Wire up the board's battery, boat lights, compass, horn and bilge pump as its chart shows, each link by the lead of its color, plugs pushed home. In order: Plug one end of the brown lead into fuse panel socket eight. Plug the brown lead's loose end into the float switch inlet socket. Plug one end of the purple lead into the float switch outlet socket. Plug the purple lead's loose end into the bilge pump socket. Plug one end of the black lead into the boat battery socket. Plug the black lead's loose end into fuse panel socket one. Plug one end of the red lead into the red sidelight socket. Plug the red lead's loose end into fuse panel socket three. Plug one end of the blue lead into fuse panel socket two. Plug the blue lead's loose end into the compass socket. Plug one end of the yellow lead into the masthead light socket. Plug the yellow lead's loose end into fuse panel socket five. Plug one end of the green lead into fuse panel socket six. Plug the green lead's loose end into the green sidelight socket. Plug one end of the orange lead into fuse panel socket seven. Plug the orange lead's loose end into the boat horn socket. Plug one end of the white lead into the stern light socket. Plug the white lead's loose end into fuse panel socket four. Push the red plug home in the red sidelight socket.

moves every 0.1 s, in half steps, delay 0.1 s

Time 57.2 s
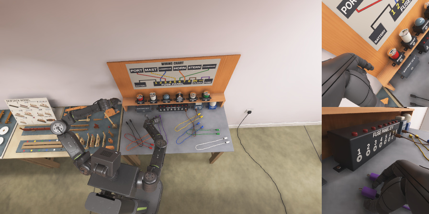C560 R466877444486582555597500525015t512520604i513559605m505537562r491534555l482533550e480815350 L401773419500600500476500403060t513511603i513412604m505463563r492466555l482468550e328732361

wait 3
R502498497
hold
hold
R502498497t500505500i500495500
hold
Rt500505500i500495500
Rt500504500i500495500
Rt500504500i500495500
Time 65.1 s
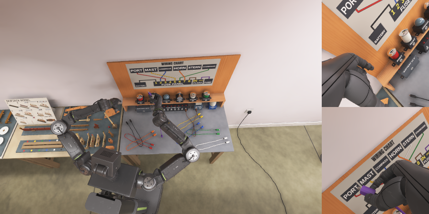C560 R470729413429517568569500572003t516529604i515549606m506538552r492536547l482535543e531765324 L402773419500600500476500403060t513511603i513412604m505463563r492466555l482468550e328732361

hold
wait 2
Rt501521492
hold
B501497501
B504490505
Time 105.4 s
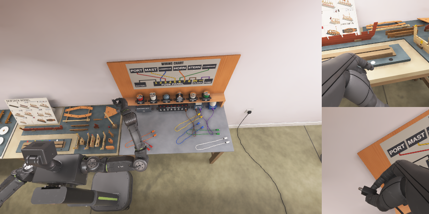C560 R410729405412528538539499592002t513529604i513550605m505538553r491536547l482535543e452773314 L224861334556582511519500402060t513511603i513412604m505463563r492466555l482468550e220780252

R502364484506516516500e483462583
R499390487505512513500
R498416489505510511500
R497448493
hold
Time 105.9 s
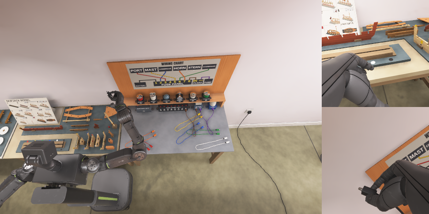C560 R410706403413519546547500588002t513529604i513550605m505538553r491536547l482535543e449767330 L224861334556582511519500402060t513511603i513412604m505463563r492466555l482468550e220780252

Rt501518493i503482492
Rt501511497i502488496
Rt501509498i502491497
Rt501509497
Rt501510497
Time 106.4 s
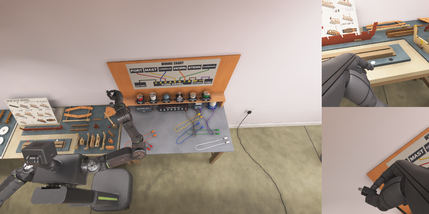C560 R410704402414517548548500588004t513528605i514550605m505538553r491536547l482535543e448765331 L224861334556582511519500402060t513511603i513412604m505463563r492466555l482468550e220780252

hold
hold
hold
hold
hold
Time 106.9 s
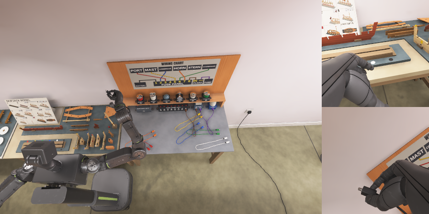C560 R410704402414517548548500588003t513528604i514550605m505538553r491536547l482535543e449765331 L224861334556582511519500402060t513511603i513412604m505463563r492466555l482468550e220780252

hold
hold
hold
hold
hold
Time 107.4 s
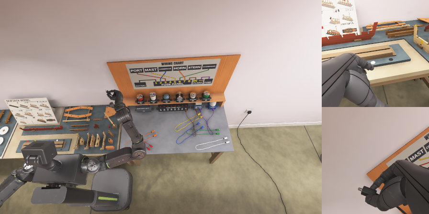C560 R410704402414517548548500588003t513528604i514550605m505538553r491536547l482535543e449765331 L224861334556582511519500402060t513511603i513412604m505463563r492466555l482468550e220780252

hold
hold
hold
hold
hold
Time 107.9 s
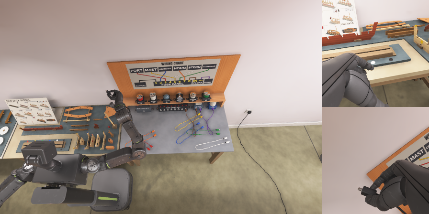C560 R410704402414517548548500588003t513528604i514550605m505538553r491536547l482535543e449765331 L224861334556582511519500402060t513511603i513412604m505463563r492466555l482468550e220780252

hold
hold
hold
hold
hold
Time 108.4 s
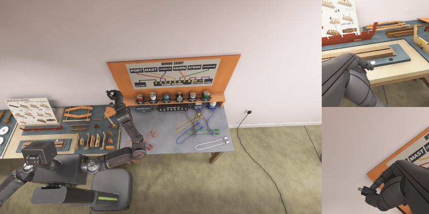C560 R410704402414517548548500588003t513528604i514550605m505538553r491536547l482535543e449765331 L224861334556582511519500402060t513511603i513412604m505463563r492466555l482468550e220780252

Rt502510497
hold
hold
hold
hold
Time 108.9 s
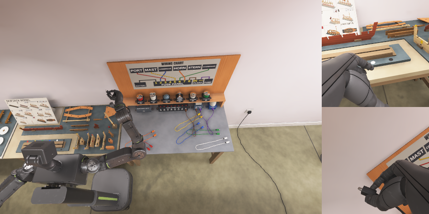C560 R410704402414517548548500588004t514528604i514550605m505538553r491536547l482535543e449765331 L224861334556582511519500402060t513511603i513412604m505463563r492466555l482468550e220780252

hold
hold
hold
hold
hold
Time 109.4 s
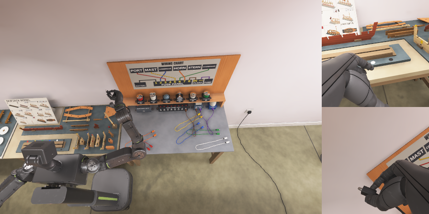C560 R410704402414517548548500588004t514528604i514550605m505538553r491536547l482535543e449765331 L224861334556582511519500402060t513511603i513412604m505463563r492466555l482468550e220780252

hold
hold
hold
hold
hold
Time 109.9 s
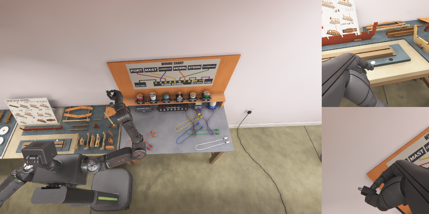C560 R410704402414517548548500588004t514528604i514550605m505538553r491536547l482535543e449765331 L224861334556582511519500402060t513511603i513412604m505463563r492466555l482468550e220780252

hold
hold
hold
hold
hold
hold
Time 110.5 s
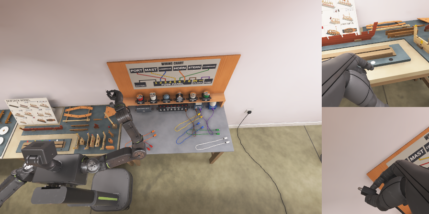C560 R410704402414517548548500588004t514528604i514550605m505538553r491536547l482535543e449765331 L224861334556582511519500402060t513511603i513412604m505463563r492466555l482468550e220780252

hold
hold
hold
hold
hold
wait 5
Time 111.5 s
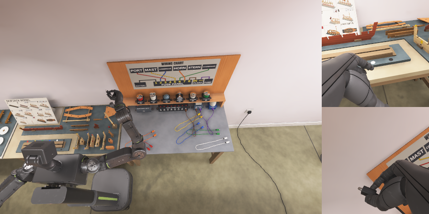C560 R410704402414517548548500588004t514528604i514550605m505538553r491536547l482535543e449765331 L224861334556582511519500402060t513511603i513412604m505463563r492466555l482468550e220780252

R503500502500502497500
R508500506500504497500
R515504513498508496500
R520510517496512495500
R527518524494514491500
R531528529493518490500
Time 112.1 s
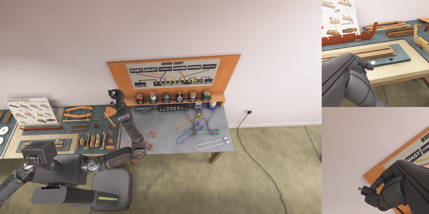C560 R412705405416520551552500585004t514528604i514550605m505538553r491536547l482535543e448765332 L224861334556582511519500402060t513511603i513412604m505463563r492466555l482468550e220780252

R537538534491520489500
R541548536491524489500
R541562536491524489500
R537576534491522489500t502511496i501489496
R529590528493518490500t502510497i501490497
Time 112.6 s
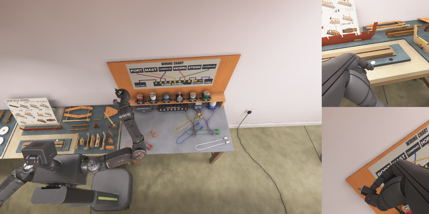C560 R420714412426529561563501577004t514528604i514550605m505538553r491536547l482535543e449767331 L224861334556582511519500402060t513511603i513412604m505463563r492466555l482468550e220780252

R527602521494514491500
R532606513496512492500
R543606506496512495500
R556612500497512498500t501512496i502488495
R567622498497514498500t501514495i502486494
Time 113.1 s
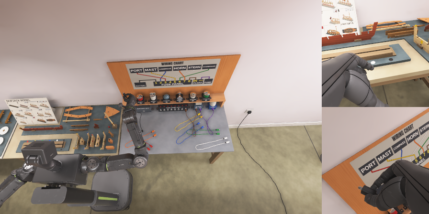C560 R427734416434535567571500571003t515528604i514550606m505538553r491536547l482535543e451772319 L224861334556582511519500402060t513511603i513412604m505463563r492466555l482468550e220780252

R573632498495514497500t501516494i503484493e500516410
R577638498495516497500t501519493i503482493e496516419
R577640498495516497500t501521492i503480492
R579642499495516497500t502521491i501479490
R579642499493516495500
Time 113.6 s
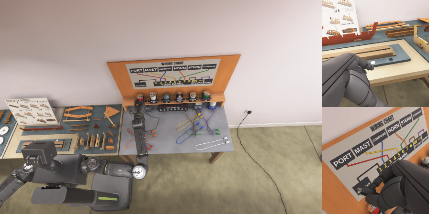C560 R442760416441537572578500563002t513529604i515550606m505538553r491536547l482535543e451775302 L224861334556582511519500402060t513511603i513412604m505463563r492466555l482468550e220780252

R577644498493518495500
R570646501493518495500
R558648504492520494500
R534652511486524492500
R506654519480526491500
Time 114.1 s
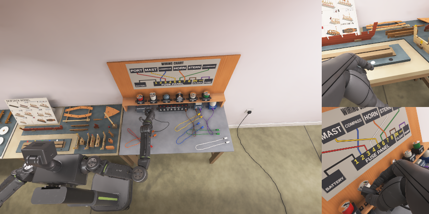C560 R457789416452542577585500553002t513529604i515550605m505538553r491536547l482535543e450775296 L224861334556582511519500402060t513511603i513412604m505463563r492466555l482468550e220780252

R476652527474530489500
R456646535472532488500
R442640540471534489500
R439638545469532492500
R438638549467532499500
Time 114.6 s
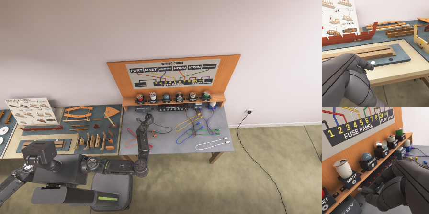C560 R452820422470559575594503535002t513529604i515549605m505538553r491536547l482535543e452779306 L224861334556582511519500402060t513511603i513412604m505463563r492466555l482468550e220780252

R439638552464530506500
R438638557461530514500t504521491e473512652
R440638561459530520500e458512656
R444636566461528521500e442518658
R449632569465526519500e429528648
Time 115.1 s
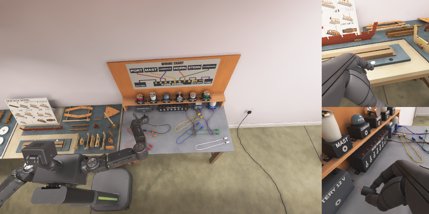C560 R441848433479574564598516514002t514529604i515549605m505538553r491536547l482535543e449781334 L224861334556582511519500402060t513511603i513412604m505463563r492466555l482468550e220780252

R461618573472518515500e423538634
R472600574483512510500e424544608
R486570568e433540585
R493544559
R497520539
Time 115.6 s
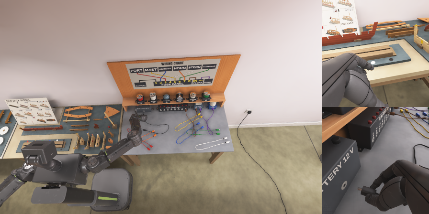C560 R435869447478581554597526501002t514529604i515549605m505538553r491536547l482535543e435788359 L224861334556582511519500402060t513511603i513412604m505463563r492466555l482468550e220780252

R499506522
hold
Rt504515495i501485494
Rt504509498i500491497
hold
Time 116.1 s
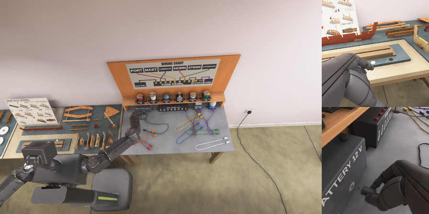C560 R434871451478581554597526500003t515529604i514550605m505538553r491536547l482535543e431791364 L224861334556582511519500402060t513511603i513412604m505463563r492466555l482468550e220780251

Rt501510497
Rt499510497
hold
hold
hold
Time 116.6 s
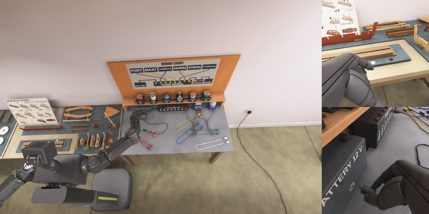C560 R434871451478581554597526500003t516528605i513550605m505538553r491536547l482535543e431791364 L224861334556582511519500402060t513511603i513412604m505463563r492466555l482468550e220780252

hold
hold
R500502503500488500500
R503506507498476499500t499508497i501491497
R503506510498476499500t499507498i501492498
R502502511t499507498i501493498
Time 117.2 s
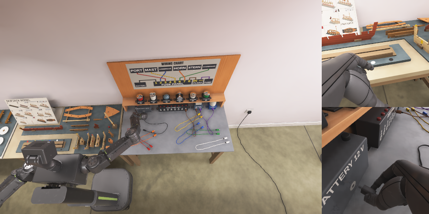C560 R434872452476581553597526505003t516528605i513550605m505538553r491536547l482535543e431791364 L224861334556582511519500402060t513511603i513412604m505463563r492466555l482468550e220780252

R499500512t499506498i501494498m500499501r500500501
R499498512l500500501
R499498512m500499502
R501498513r500499501
Rl501499501
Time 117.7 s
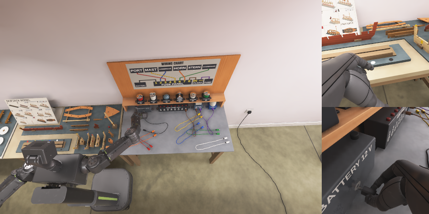C560 R435872454472582551596525512003t514528604i513550605m505537554r491536548l482535544e429792365 L224861334556582511519500402060t513511603i513412604m505463563r492466555l482468550e220780252

Rt500505499i501494498m500500501
hold
Rt501507498i501492497
Rt501509497i501491497m500501499r500501499l500501499
Rt501510497i501490497
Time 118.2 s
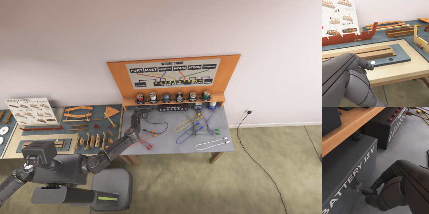C560 R435872455472582551596525511003t513528604i513550605m505537555r491535549l482534545e428792366 L224861334556582511519500402060t513511603i513412604m505463563r492466555l482468550e220780252

R497498500t502513496i503486495
R493496503t503522491i505477490
R488494504t504528486i506471484
R484494506m500500499r500500499
R483494510l500500499
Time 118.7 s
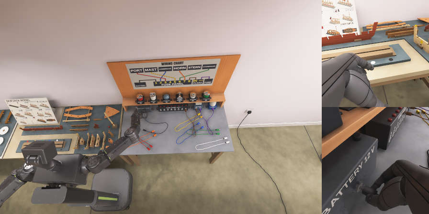C560 R434872455473582551596525511002t514530604i513550605m506538554r491536548l482535544e428792366 L224861334556582511519500402060t513511603i513412604m505463563r492466555l482468550e220780252

R486494512m500500499
R492496514t501526487
R497498515
R501500516
R500500517
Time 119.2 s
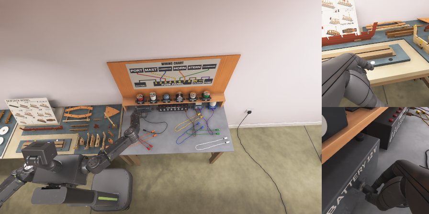C560 R434871456473582550596525511001t515531604i513551605m506538553r491536547l481535543e427792367 L224861334556582511519500402060t513511603i513412604m505463563r492466555l482468550e220780252

hold
R492498514
R489498512
hold
hold
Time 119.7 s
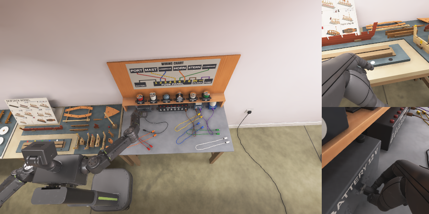C560 R434872457473582550596525511001t511531603i513551605m506538553r491536547l481535543e426793367 L224861334556582511519500402060t513511603i513412604m505463563r492466555l482468550e220780252

hold
R486498512t506525488
R485498511
R483500510
hold
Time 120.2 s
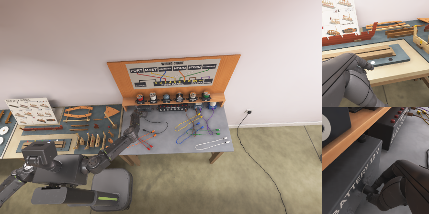C560 R434872457473582550596525511001t513531603i513551605m506538553r491536547l481535543e426793368 L224861334556582511519500402060t513511603i513412604m505463563r492466555l482468550e220780252

hold
R490498507
hold
R491498509
Rt503524488i507469483
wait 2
R495498504t501513496i503483494
R500498500t501500500i500499500
Rt500499500i500501500
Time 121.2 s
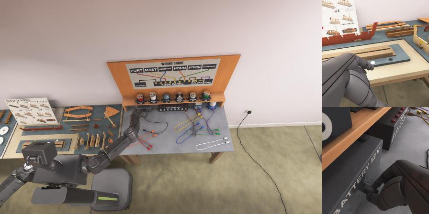C560 R434872457473582551596525511001t513531604i513552605m506538553r491536547l481535543e426793368 L224861334556582511519500402060t513511603i513412604m505463563r492466555l482468550e220780252

R503496500t500499500i500501500
R505484489t500498500i500501500
R507468476500498500500t500497500i500501500e528470481
R503454448501490498500t500494500i500503499m500499503r500500501l500500502
R492444421502478497500t500494500m500498504r500498505l500499503
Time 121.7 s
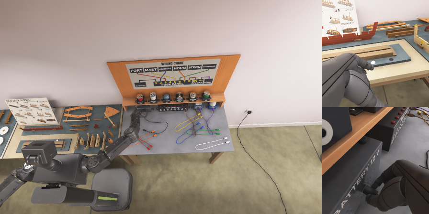C560 R434870457472582551596525512006t513529604i512556606m506538553r491536547l481535543e428791366 L224861334556582511519500402060t513511603i513412604m505463563r492466555l482468550e220780251

R466446395504458491500i500501500m500499506l501498505
R438450380506436487500r500499503
R416460370510420485500i500499500m500500502r500500502l500500503
R404466366513412485500m500500502r500500502l500500501
R399476365516408487500t499499501l500500502
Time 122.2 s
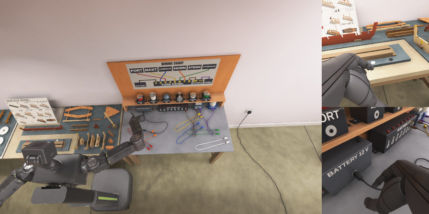C560 R427860438465583544590518539012t513523604i513557606m506536559r492534552l482533548e443783348 L224861334556582511519500402060t513511603i513412604m505463563r492466555l482468550e220780252

R399484365517408490500m500500502r500500502
R405494374516414492500m500500502r500500502
R416502387516424494500
R433504408513438495500
R449506430510452497500
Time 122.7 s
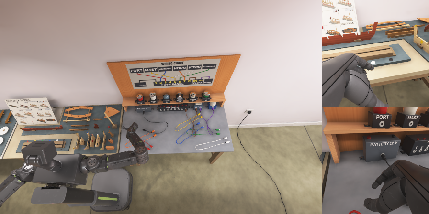C560 R408857413451582528555504584012t512522605i513557605m506536562r492534555l482533550e450782326 L224861334556582511519500402060t513511603i513412604m505463563r492466555l482468550e220780252

R468504455506468499500
hold
hold
hold
R498500499
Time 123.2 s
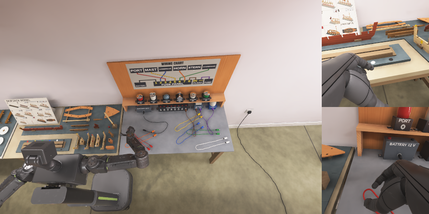C560 R401858404447582520535500594012t512522605i513557605m506536562r492534556l482533550e451782321 L224861334556582511519500402060t513511603i513412604m505463563r492466555l482468550e220780252

hold
hold
hold
hold
R499500502
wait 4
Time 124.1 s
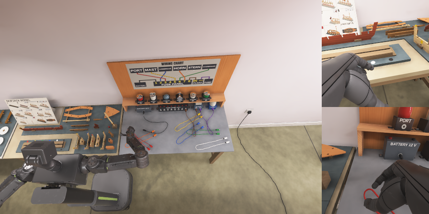C560 R401858404446582520535500594012t512522605i513557605m506536562r492534556l482533550e451782321 L224861334556582511519500402060t513511603i513412604m505463563r492466555l482468550e220780252

B500496500
B501486500
B501471499
B501457498
B502448498
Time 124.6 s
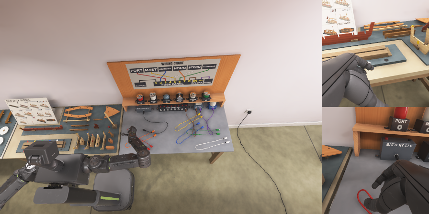C560 R407858404447582520535500594012t512522605i513557605m506536562r492534556l482533550e457782321 L231862335557582511519500402060t513511603i513412604m505463563r492466555l482468550e225780252

R510502500 B503444498
B502446498
B501453498
B501464499
B501479500
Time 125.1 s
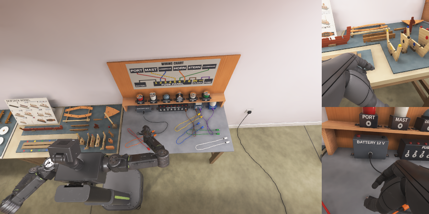C560 R438858405446582520536500593012t512522605i513557605m506536562r492534556l482533550e484782322 L260861337556582510518500402060t513511603i513412604m505463563r492466555l482468550e252780254

hold
hold
hold
hold
hold
